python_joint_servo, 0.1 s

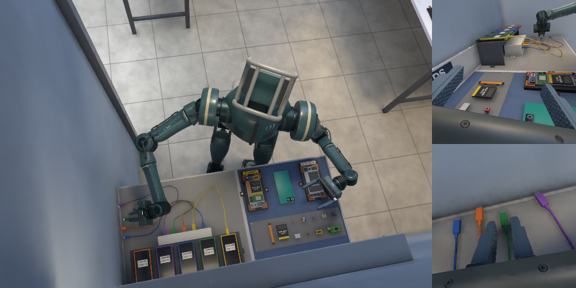R joints 62 54 -73 82 -153 93 103, 540 -505 890, 20 -73 -65, -96 -27 1, 20. L joints -17 25 42 116 115 -83 96, 349 320 1000, 55 -83 -7, -80 -50 -35, 110. Torso joints 391. Base. Camera 690 -162 2515, -33 0 -94, -13 99 5
right.servo_j([1.076, 0.945, -1.281, 1.433, -2.673, 1.620, 1.802])
right.gripper.move(0.020)
left.servo_j([-0.290, 0.437, 0.739, 2.030, 2.012, -1.448, 1.684])
left.gripper.move(0.110)
torso.move(0.391)
base.move(0.000, 0.000, 0.000)

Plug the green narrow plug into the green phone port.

right.servo_j([1.067, 0.935, -1.280, 1.357, -2.677, 1.555, 1.781])
base.move(0.000, 0.000, 0.001)
